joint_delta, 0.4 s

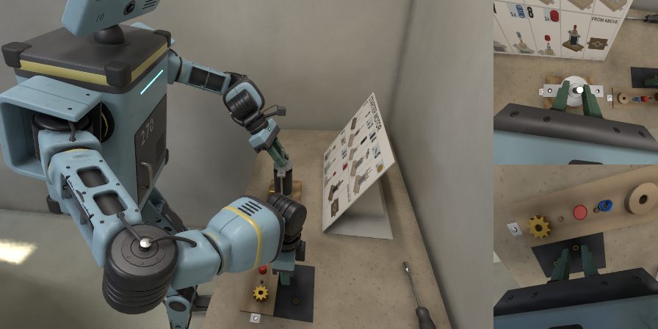R joints 83 50 -92 97 -107 73 -123, 457 -281 34, 0 0 -100, 13 99 0, 22. L joints 73 25 -73 119 -146 90 64, 459 34 163, 53 -18 -83, -31 -95 0, 25. Torso joints 487. Base. Camera 455 -745 695, -11 81 -57, 99 8 -9

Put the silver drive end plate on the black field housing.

R500500500499500500500500 L489501493493487488500475 B500500500
